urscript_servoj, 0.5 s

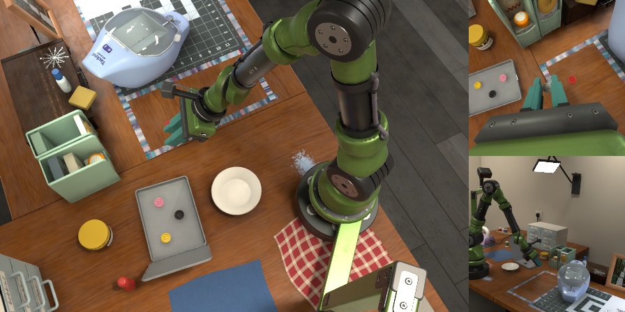R joints 24 15 8 140 94 28 33, 375 -15 818, 56 28 -78, 45 -89 0, 20. Camera 115 317 1649, 13 -36 -92, -95 -32 -1
servoj([0.4208, 0.2691, 0.1378, 2.4387, 1.6395, 0.4852, 0.5841])
rq_move(200)

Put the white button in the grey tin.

servoj([0.3135, 0.2668, 0.2380, 2.4813, 1.5370, 0.5300, 0.5214])
rq_move(221)
